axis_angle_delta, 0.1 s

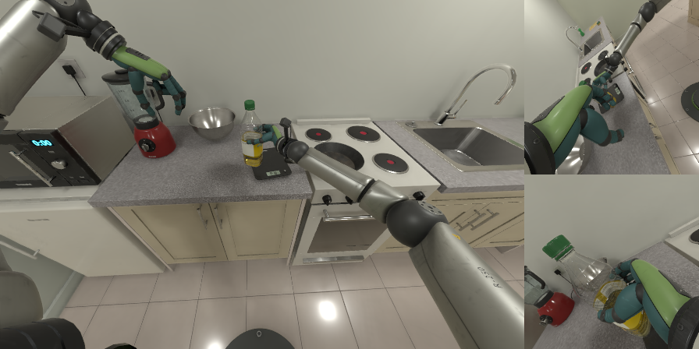R 725 192 185, 10 96 -28, 99 -7 10, 66, tips 14 3 124, 21 84 125, 4 84 126, -12 82 122, -27 83 109. L 509 368 360, -1 0 -100, -41 91 0, 50, tips 15 -14 125, 23 -79 126, 6 -79 125, -10 -40 66, -22 -39 59. Camera 131 19 547, 71 17 -68, 23 -97 0

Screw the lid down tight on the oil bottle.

right position: 3.4 -2.3 0.1; rotation: 0.89 0.42 -0.16 0.2; gripper: 5.2; thumb: 0.2 1.7 0.0; index: 0.0 -0.8 0.0; middle: 0.0 -0.4 -0.1; ring: 0.0 -0.4 0.0; little: 0.0 0.0 0.0
left position: 0.0 0.0 0.0; rotation: -0.25 0.23 -0.94 0.1; gripper: 5.0; thumb: 0.0 0.0 0.0; index: 0.0 0.0 0.0; middle: 0.0 0.0 0.0; ring: 0.0 0.0 0.0; little: 0.0 0.0 0.0
